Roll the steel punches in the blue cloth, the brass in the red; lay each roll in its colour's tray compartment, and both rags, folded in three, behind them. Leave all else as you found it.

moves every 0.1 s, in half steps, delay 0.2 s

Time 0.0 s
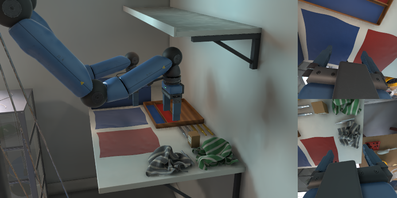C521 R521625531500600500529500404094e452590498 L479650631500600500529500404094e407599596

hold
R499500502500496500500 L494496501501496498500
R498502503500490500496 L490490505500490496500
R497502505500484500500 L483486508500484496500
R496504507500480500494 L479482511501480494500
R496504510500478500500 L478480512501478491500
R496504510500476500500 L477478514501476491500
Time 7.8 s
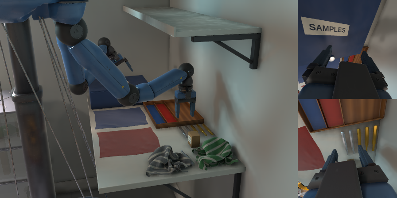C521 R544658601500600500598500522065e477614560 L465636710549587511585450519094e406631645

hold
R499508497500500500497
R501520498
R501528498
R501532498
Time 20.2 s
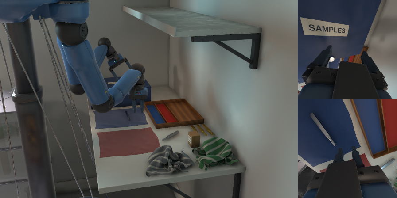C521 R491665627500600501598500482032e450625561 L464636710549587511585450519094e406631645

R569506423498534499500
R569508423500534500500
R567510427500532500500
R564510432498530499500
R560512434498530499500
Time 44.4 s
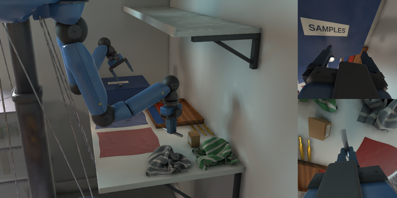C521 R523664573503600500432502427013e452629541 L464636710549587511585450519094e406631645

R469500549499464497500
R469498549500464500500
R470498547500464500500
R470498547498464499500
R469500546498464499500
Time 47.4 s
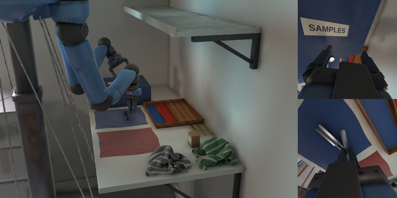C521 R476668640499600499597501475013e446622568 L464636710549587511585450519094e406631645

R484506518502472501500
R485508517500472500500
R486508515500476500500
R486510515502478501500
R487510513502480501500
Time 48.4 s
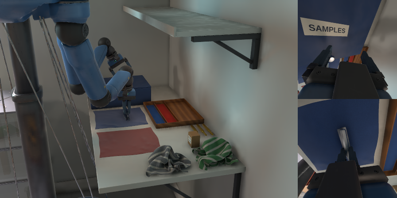C521 R468673649498600499598502521013e445620573 L464636710549587511585450519094e406631645

hold
R500502500
R500506500
R500508500
R500508500
hold
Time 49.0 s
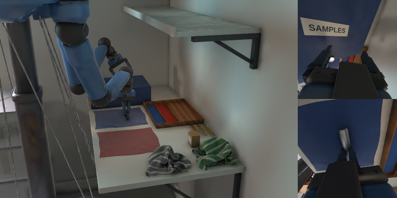C521 R468674649498600499598502521013e445620573 L464636710549587511585450519094e406631645

R498502499500498500510
R498502499500498500503
R500500500500500500510
hold
hold
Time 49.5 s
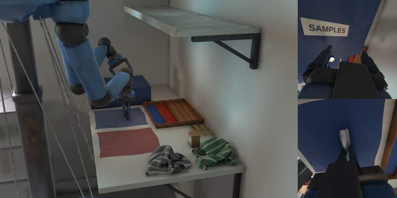C521 R468675649498600499598502522023e445620573 L464636710549587511585450519094e406631645

hold
hold
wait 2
R500496500
R501492498
R504484498
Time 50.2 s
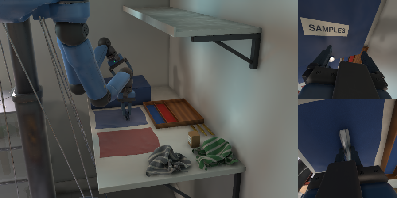C521 R468675649498600499598502521024e445620573 L464636710549587511585450519094e406631645

R508474495
R510470495
R510472495
R508484495
hold
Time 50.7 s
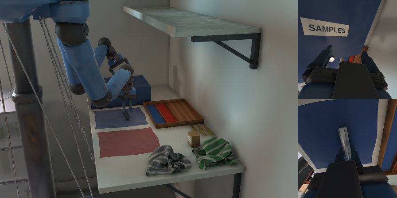C521 R470669648498600499598502521024e445620573 L464636710549587511585450519094e406631645

hold
hold
R504498493 L506500483500500500493
R511496486501500498503 L513502464500500500486
R517496480 L519502451
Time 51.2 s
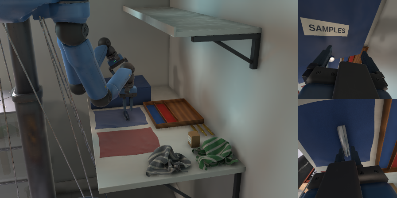C521 R471668647498600499598502521024e446620573 L465636709549587511585450519094e406631644

R520498479 L522502443499500502480
R523498482 L525504438
R525500483 L526506436499500502493
R525504483 L525506438
R526506481 L524506439499500502493
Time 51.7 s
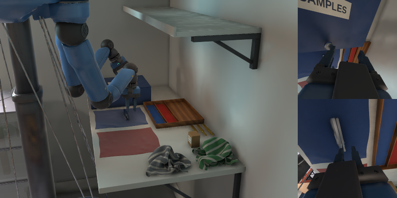C521 R477667642499600499598501521027e447622569 L471637693547587511585451519067e402632636

R528506482 L520506449
R529506483501500498503 L518508457501502503497
R528508485 L515516465499502506500
R527508486501500498504 L513528472496500510496
R525508487 L511538479495500516500
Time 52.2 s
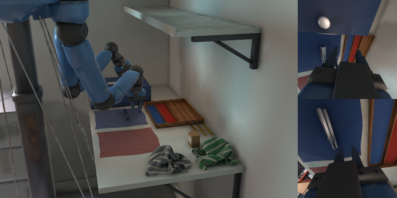C521 R485669637500600500598500521027e449622567 L477641679544589510587455519053e398632633

R522508488 L512546481494500520497
R518508490 L511548483496500521500
R514508492 L509548489497500520496
R508508495 L507546493496500518500
R501506498 L505546496496500518497
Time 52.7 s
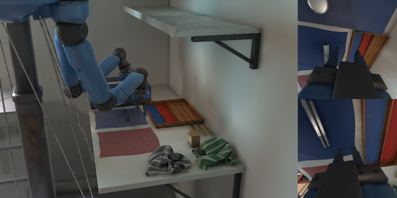C521 R490672634500600500598500522031e451623565 L480652675528596507593471521046e401632635

R500506500 L504546498497500517500
R499506502 L504546498497500517496
R500506500 L506544499497500517500
R500506500 L506544499495500516497
R500508500 L503540499496500514500
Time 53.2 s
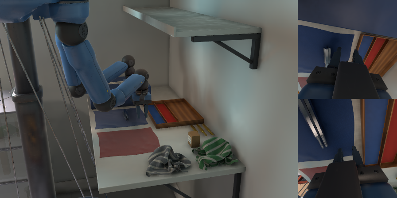C521 R490673634500600500598500522031e451623565 L481665674512599503597488522039e407632637

R500506500 L503534499497500512496
R498504499 L503530499498500511500
L503522499499502506500
R500502500 L501510498500502504500
R500500500
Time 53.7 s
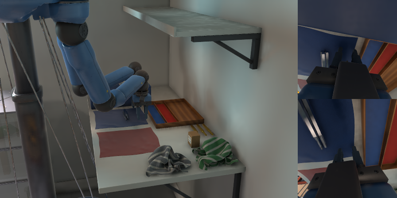C521 R490675634500600500598500522031e451623565 L482675674501600500598499521032e411631639

hold
hold
R500506500 L500506500
R500512500 L500512500
R500514500 L500514500
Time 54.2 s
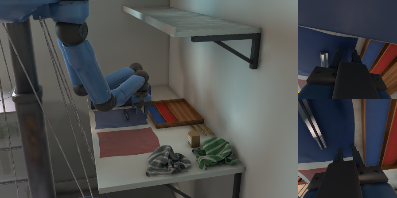C521 R490676634500600500598500522031e451623565 L482675674500600500598500521032e412631640

R498514499 L500514500
R498512499 L500512500
R500510500 L500510500
R500506500 L500506500
R500504500 L500504500
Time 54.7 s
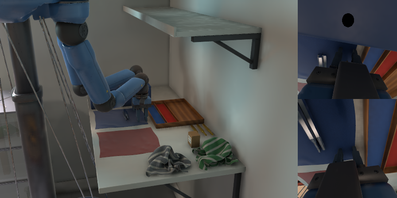C521 R490679634500600500598500522030e450623565 L482679674500600500598500521032e411631639

L500504500
hold
hold
R498504499498500499497 L497504501500500500495
R497504498498500499492 L496504500500500500490
R494504499499500502500 L494504499499500502490
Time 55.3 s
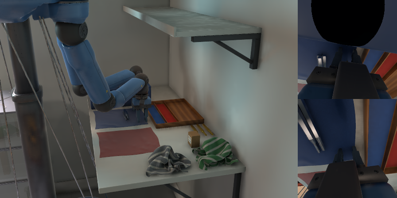C521 R490679634501600500598499522030e450623565 L482679674500600501598499521032e411631639

R492504497499500502490 L494504499499500502490
L494504499500500500497
R495504497500500500494 L494504499500500500493
R494504499 L494504499
R494504499499500502496 L494504499499500502490
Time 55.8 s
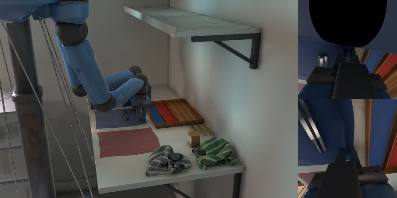C521 R489679634501600500598499522015e450623564 L481679674501600500598499521020e410631639

R494504499 L494504499
R495504497500500500497 L494504499500500500497
R495504497 L494504499
R494504499499500502497 L494504499
R492504497 L493504500
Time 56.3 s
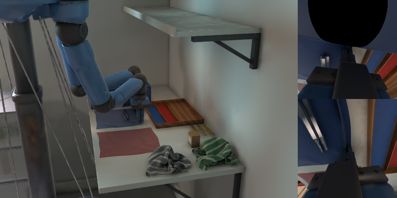C521 R488679634501600500598499521007e449624564 L480679673501600500598499521004e408631638

R494504499498500499505
L496504500
hold
hold
R499504497499500502495 L500504500499500502495
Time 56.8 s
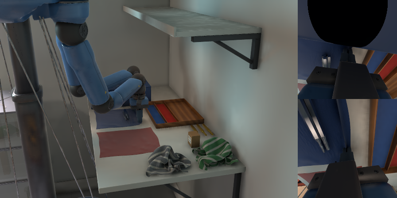C521 R487679634501600500598499521004e449624563 L479679673501600500598499521004e408631638

hold
hold
hold
hold
hold
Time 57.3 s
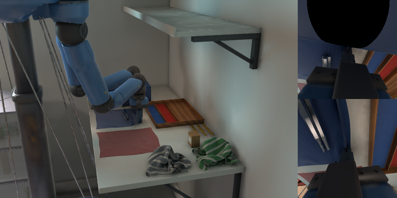C521 R487679633500600500598500521001e449624563 L479679673500600500598500521002e408631638

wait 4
R498500499500500500500 L497498501
R497494498 L496494500
R497488498502500501500 L496486500
R494482499 L494482499
R490478496 L489478498
R488474497502500501500 L488474497
R486474496 L485474498
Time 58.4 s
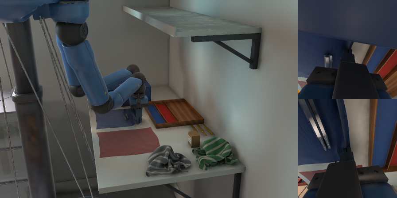C521 R485676633500600501598500521001e448625562 L477676673500600500598500521002e407632637

R483476497503500499500 L483476497
R482480496 L480480497
R480486494501500498500 L479484496501500498500
R480488494501500498500 L479486496502500497500
R480488494504500498500 L477486495502500497500
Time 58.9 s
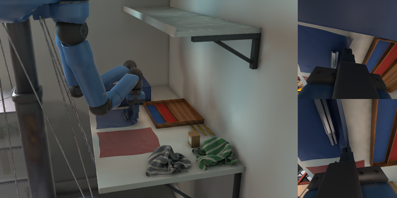C521 R481670632500600503598499521001e445626560 L473670672500600500598500521002e404632636

R480492494505500496500 L477490495500500496500
R480496494503500495500 L477494495501500494500
R477498495501500494500 L477498495501500494500
R477502495503500495500 L477502495501500494500
R480506494504500493500 L479506496501500494500
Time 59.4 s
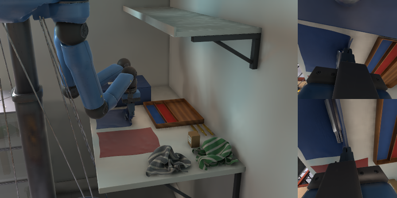C521 R475668631504600506598494521001e442628556 L466667670506600501598494521002e396632632

R482508496504502493500 L480508497501500494500
R486508496504502493500 L483508497501500494500
R490510496501500494500 L488510497503500492500
R492512497501500494500 L489514498
R492512497503500495500 L491514499503500495500
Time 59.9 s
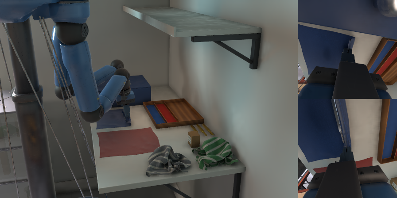C521 R471670630510599510597488520001e438629551 L461669669512599502597488521002e389631627

R494510499502500497500 L493512500
R497508498501500498500 L494510499500500496500
hold
R500502500
hold
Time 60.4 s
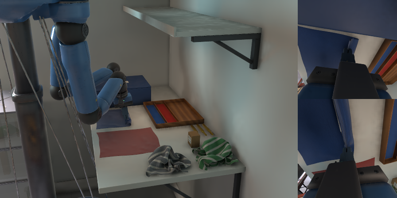C521 R469672629513598512597485520001e437630548 L460672669516599503596484521002e385630624

hold
R494498499498500503512 L496498500500500500512
R488496497496500510528 L488498497500500500528
R486496496497500512500 L483496497
R484494495498498515500 L483496497
